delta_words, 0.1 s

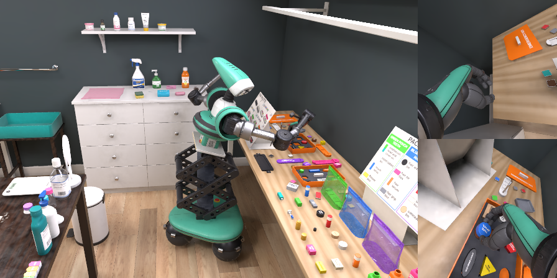R 561 897 1994, -21 97 -14, -19 10 98, 33, tips 14 23 124, 23 71 125, 6 71 125, -10 42 56, -22 42 51. L 255 748 2535, 1 100 0, -87 1 -50, 22, tips 15 -29 125, 24 -65 126, 7 -66 125, -10 -40 66, -21 -39 59. Base. Camera 953, 1 42 91, 100 -2 0

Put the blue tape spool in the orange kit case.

R down 11 near 1 tipaway 0 close 15t501513497i499493499m500495499r500500500l501500500 L right 0 open 1t500500500i500500500m500500500r500500500l501500499 B500500500
